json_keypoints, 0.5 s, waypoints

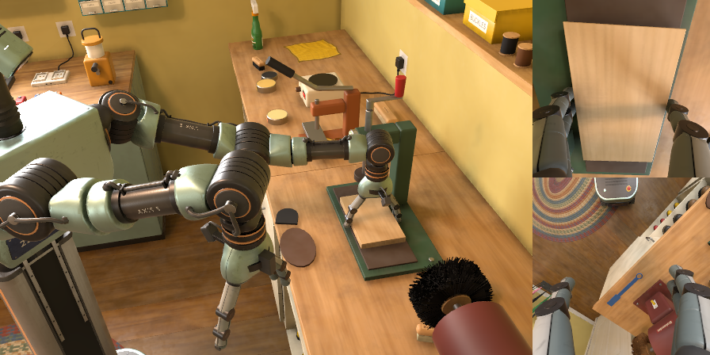R 638 20 344, -1 0 -100, 1 100 0, 126, tips 0 -75 146, 12 74 147, -12 74 147. L 564 622 37, -1 0 -100, -70 -71 1, 125, tips 0 71 147, 12 -71 148, -12 -71 148. Camera 980 -349 957, -50 63 -59, 81 59 -6
{"right": {"points": [639.4, 19.6, 464.0, 637.5, -53.5, 344.1, 638.3, 92.6, 343.9], "thumb": [0.0, -74.9, 145.6], "index": [11.5, 73.7, 146.7], "middle": [-11.5, 73.7, 146.7]}, "left": {"points": [564.6, 622.3, 156.7, 512.8, 570.8, 37.1, 614.8, 673.6, 36.3], "thumb": [0.0, 70.9, 146.8], "index": [11.5, -71.2, 147.7], "middle": [-11.5, -71.1, 147.7]}}

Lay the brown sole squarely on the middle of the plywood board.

{"right": {"points": [639.5, 19.4, 464.2, 637.5, -53.6, 344.2, 638.5, 92.5, 344.2], "index": [11.5, 73.6, 146.8], "middle": [-11.5, 73.6, 146.8]}, "left": {"points": [563.8, 620.5, 181.4, 511.7, 568.7, 61.7, 614.6, 672.4, 61.1], "thumb": [0.0, 75.0, 146.3], "index": [11.5, -73.3, 146.6], "middle": [-11.5, -73.4, 146.7]}}
